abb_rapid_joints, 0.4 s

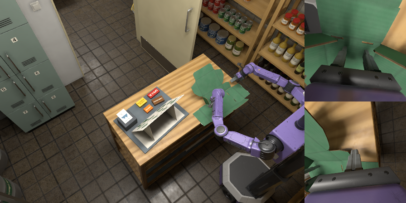R joints 59 34 125 68 50 80 5, 674 -197 904, 32 36 -87, -1 -92 -38, 0. L joints 70 24 102 72 44 101 105, 580 96 876, 0 -10 -99, 100 0 0, 50. Torso joints 778. Base. Camera 43 1091 2583, 44 -30 -85, -58 -81 -2
T_ROB_R: MoveAbsJ [58.6,34.4,124.9,68.4,49.6,79.9,4.5], vmax, fine, tool0;
T_ROB_R: g_MoveTo 0.0;
T_ROB_L: MoveAbsJ [69.8,24.3,102.4,72.2,44.3,100.8,104.8], vmax, fine, tool0;
T_ROB_L: g_MoveTo 49.9;
Set_torso [778.3];
Set_base [0.0,0.0,0.0];

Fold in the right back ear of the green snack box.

T_ROB_R: MoveAbsJ [59.7,28.0,125.3,54.6,53.9,74.0,-1.6], vmax, fine, tool0;
T_ROB_R: g_MoveTo 0.5;
T_ROB_L: MoveAbsJ [69.0,23.9,102.4,71.3,44.5,100.0,104.4], vmax, fine, tool0;
T_ROB_L: g_MoveTo 50.9;
